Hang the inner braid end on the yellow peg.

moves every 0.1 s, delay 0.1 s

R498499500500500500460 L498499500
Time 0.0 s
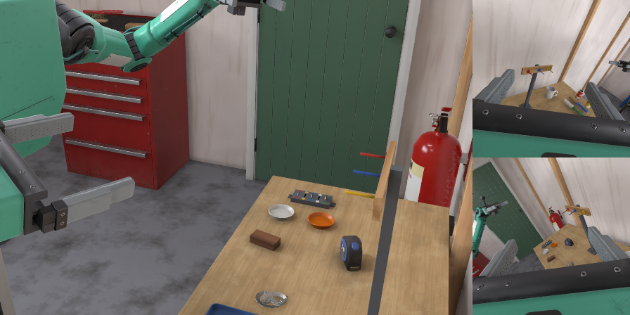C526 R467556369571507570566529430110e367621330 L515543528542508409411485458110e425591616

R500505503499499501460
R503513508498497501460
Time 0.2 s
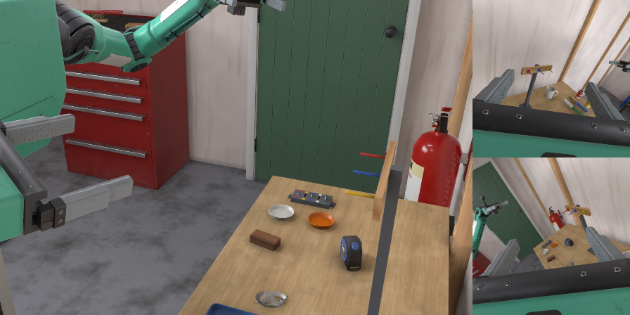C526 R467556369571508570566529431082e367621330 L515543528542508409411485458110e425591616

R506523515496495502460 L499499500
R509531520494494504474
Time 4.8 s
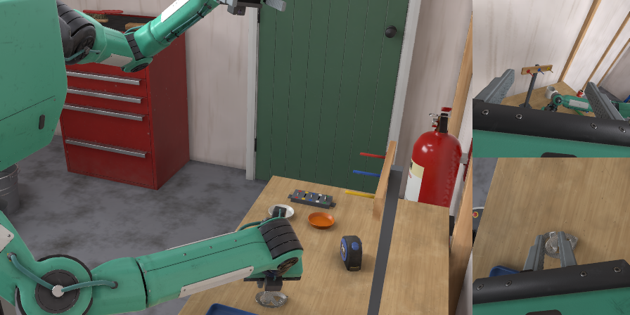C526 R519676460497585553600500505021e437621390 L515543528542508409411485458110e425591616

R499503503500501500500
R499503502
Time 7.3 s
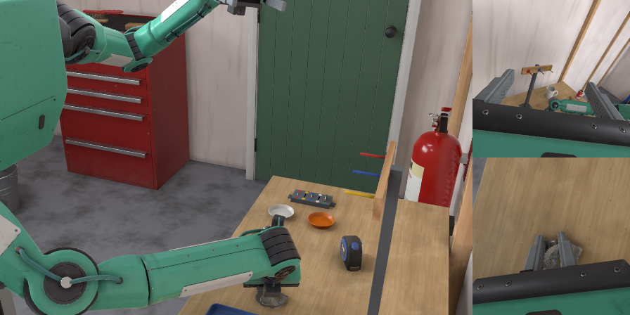C526 R519683464498585553600500504020e437622395 L515543528542508409411485458110e425591616

hold
hold
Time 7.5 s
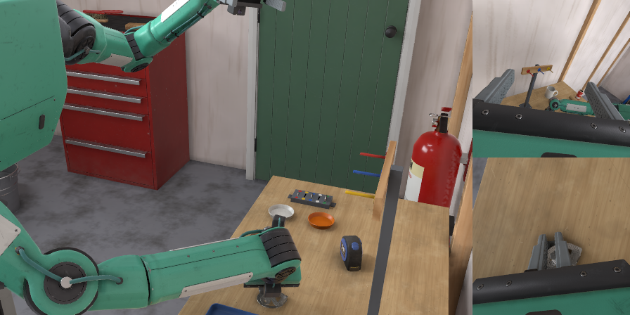C526 R520683464498585553600500504012e437622395 L515543528542508409411485458110e425591616

hold
hold
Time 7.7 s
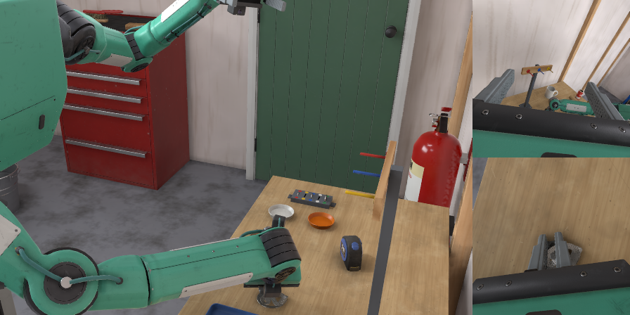C526 R520683464498585553600500504012e437622395 L515543528542508409411485458110e425591616

hold
hold
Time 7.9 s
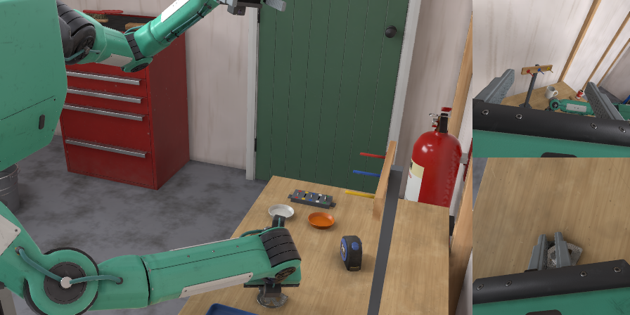C526 R520683464497585553600500504012e437622395 L515543528542508409411485458110e425591616

hold
hold
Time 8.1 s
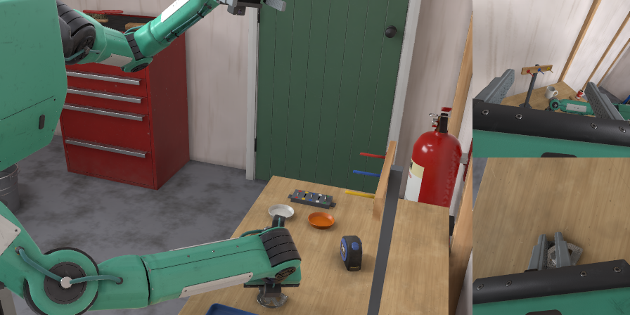C526 R520683464498585553600500504012e437622395 L515543528542508409411485458110e425591616

hold
Re498503506
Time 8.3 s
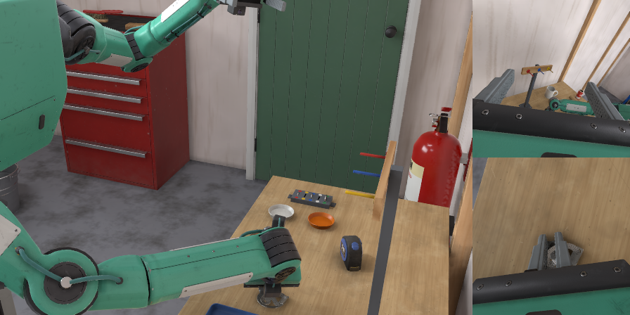C526 R520683464498585553600500504012e437622395 L515543528542508409411485458110e425591616

Re496506511
R498498500e495507511
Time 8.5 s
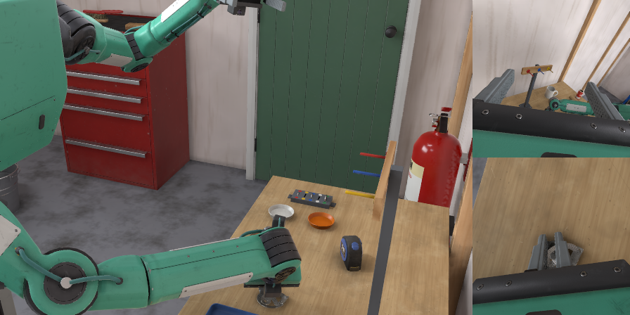C526 R520683464498585553600500504012e436623397 L515543528542508409411485458110e425591616

R498490499e498503505
R499481498499500499500
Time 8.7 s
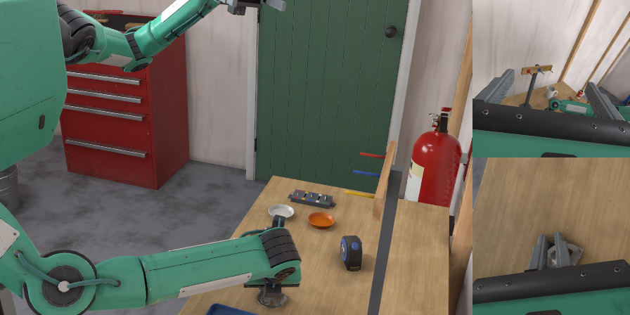C526 R519683464497585553600500504012e435624398 L515543528542508409411485458110e425591616

R499475498500502494500
R499474498502504489500
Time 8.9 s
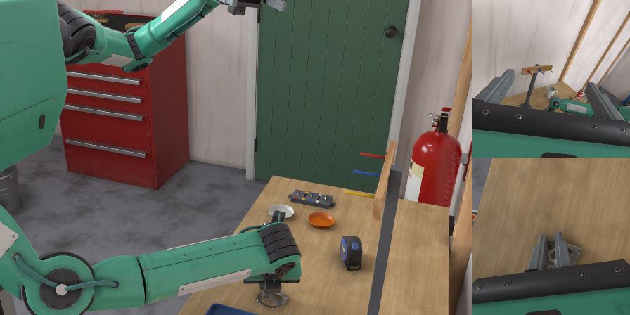C526 R520678464499585553600499504012e434625395 L515543528542508409411485458110e425591616

R498474497503505485500
R499473497504506483500
